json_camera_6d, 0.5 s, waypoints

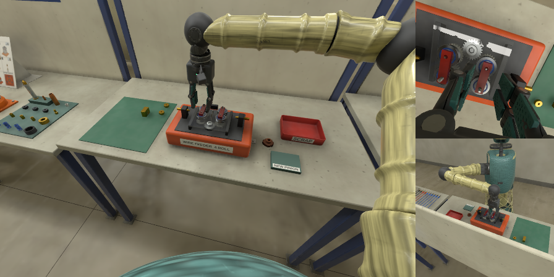R -22 -134 674, 0 71 70, -97 -16 17, 43. Base. Head -7 44. Camera 531, 0 -72 -70
{"arm": {"position": [-0.022, -0.134, 0.674], "rotation": [-0.235, 0.680, -0.694, -0.972, -0.163, 0.170], "gripper": 0.043}, "base": [0.000, 0.000, 0.000], "head": [-0.129, 0.770]}

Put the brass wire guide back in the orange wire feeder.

{"arm": {"position": [-0.108, -0.173, 0.688], "rotation": [-0.230, 0.681, -0.695, -0.973, -0.159, 0.166], "gripper": 0.046}, "base": [0.000, 0.000, 0.000], "head": [-0.129, 0.770]}
